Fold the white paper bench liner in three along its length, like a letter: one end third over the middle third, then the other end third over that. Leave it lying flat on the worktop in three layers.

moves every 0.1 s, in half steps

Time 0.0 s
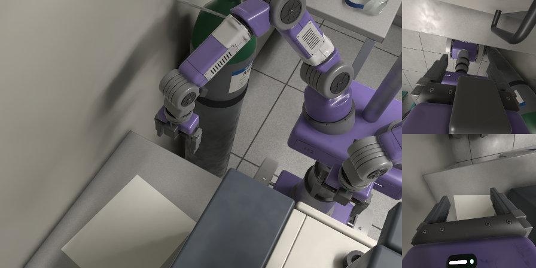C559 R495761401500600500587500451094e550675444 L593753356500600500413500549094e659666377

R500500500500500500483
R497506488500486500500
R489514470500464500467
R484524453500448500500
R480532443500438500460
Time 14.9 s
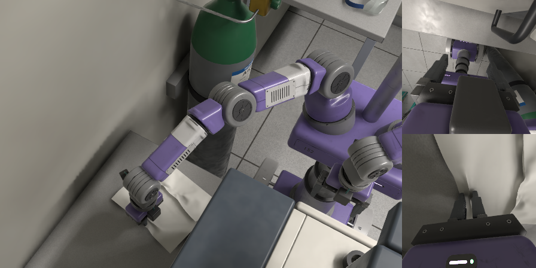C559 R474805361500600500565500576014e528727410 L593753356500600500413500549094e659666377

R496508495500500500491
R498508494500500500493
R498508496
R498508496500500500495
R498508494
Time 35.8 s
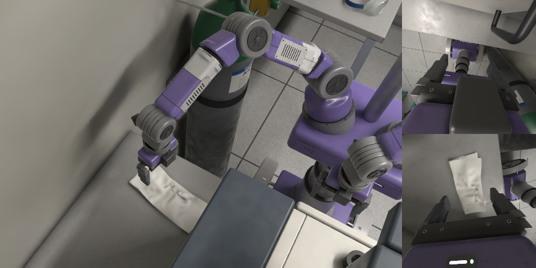C559 R482775386500600500565500576094e534693436 L593753356500600500413500549094e659666377

hold
hold
hold
hold
hold
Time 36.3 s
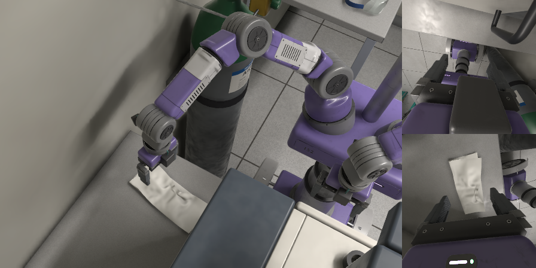C559 R482775386500600500565500576094e534693436 L593753356500600500413500549094e659666377

done
